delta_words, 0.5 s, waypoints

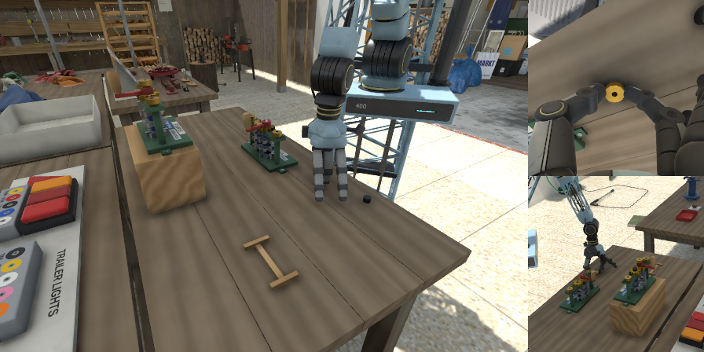R 160 409 674, 0 100 1, 2 1 -100, 23, tips 0 -26 176, 30 115 165, 0 20 177, -30 115 165. Base. Camera 436, -1 52 85, 100 2 0

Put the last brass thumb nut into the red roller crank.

R left 24 up 88 away 24 ccw 6 close 15t500513496i500485510m500481493r500485510
